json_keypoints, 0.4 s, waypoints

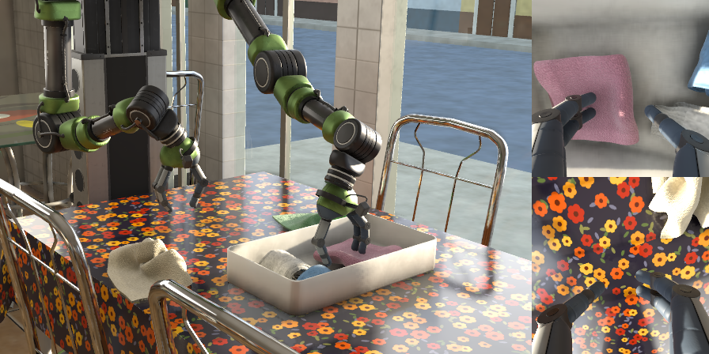R 378 -75 867, 0 0 -100, -17 -99 0, 42, tips 0 -30 145, 12 29 147, -12 29 146. L 726 117 820, 3 17 -98, 0 -99 -17, 67, tips 0 42 145, 12 -41 147, -12 -41 147. Base. Camera 1882 -880 1391, -79 55 -26, 57 82 2
{"right": {"points": [378.0, -75.0, 987.2, 383.6, -44.0, 867.3, 372.9, -105.1, 867.1], "thumb": [0.0, -30.1, 145.1], "index": [11.5, 29.0, 146.9], "middle": [-11.5, 28.9, 146.3]}, "left": {"points": [722.4, 96.1, 938.1, 725.9, 74.1, 812.5, 725.8, 159.4, 827.4], "thumb": [0.0, 42.5, 145.2], "index": [11.5, -41.2, 146.9], "middle": [-11.5, -41.4, 146.7]}, "base": [0.0, 0.0, 0.000]}

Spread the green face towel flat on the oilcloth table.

{"right": {"points": [378.0, -74.7, 987.2, 383.6, -43.7, 867.3, 372.9, -105.0, 867.1], "middle": [-11.5, 29.0, 147.0]}, "left": {"points": [722.7, 90.9, 939.3, 726.1, 68.8, 813.6, 726.0, 154.4, 828.6], "thumb": [0.0, 42.7, 145.2], "index": [11.5, -41.3, 146.9], "middle": [-11.5, -41.7, 146.5]}, "base": [0.1, 0.0, 0.000]}
